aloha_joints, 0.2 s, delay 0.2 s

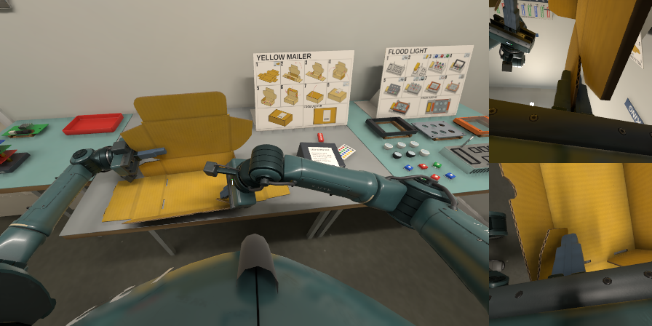R joints 60 20 -76 114 -128 73 -20, 391 74 844, 23 48 -85, 91 20 36, 0. L joints 20 45 -12 76 141 -80 82, 486 265 919, 20 -97 9, 97 22 15, 3. Torso joints 332. Base. Head 3 46. Camera 110 4 1262, 70 3 -72, 5 -100 0
[0.347, 0.787, -0.210, 1.330, 2.464, -1.388, 1.435, 0.02, 1.045, 0.356, -1.332, 1.983, -2.226, 1.275, -0.345, 0.00, 0.332, 0.000, 0.000, 0.000, 0.050, 0.798]

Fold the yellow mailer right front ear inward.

[0.347, 0.785, -0.213, 1.326, 2.462, -1.387, 1.437, 0.00, 1.167, 0.383, -1.200, 1.957, -2.016, 1.370, -0.355, 0.00, 0.332, 0.000, 0.000, 0.000, 0.049, 0.798]
